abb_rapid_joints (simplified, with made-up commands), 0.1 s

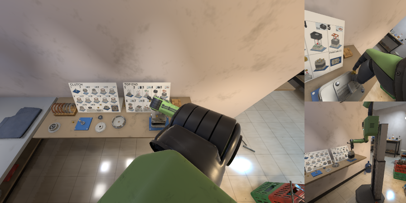R joints -17 36 113 -105 114, 300 -425 210, 7 0 -100, -24 -97 -2, 4, tips 12 34 124, 17 62 126, 7 45 63, -10 43 56. Torso joints 927. Base. Head -49 54. Camera 97 -55 893, 38 -44 -81, -75 -66 0
MoveAbsJ [-16.9,36.2,113.2,-104.9,113.6], v10, fine, tool0;
g_MoveTo 4.5;
Set_thumb [12.4,33.6,123.6];
Set_index [17.3,61.5,126.3];
Set_middle [6.7,44.6,63.0];
Set_ring [-9.9,43.0,55.6];
Set_torso [927.4];
Set_base [0.0,0.0,0.0];
Set_head [-48.7,54.4];

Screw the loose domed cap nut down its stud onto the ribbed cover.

MoveAbsJ [-16.8,36.1,112.9,-104.7,113.5], v20, fine, tool0;
g_MoveTo 14.3;
Set_thumb [15.0,25.4,124.6];
Set_index [15.9,66.0,125.3];
Set_middle [6.7,44.5,69.3];
Set_ring [-9.9,40.4,62.3];
Set_head [-48.6,54.4];
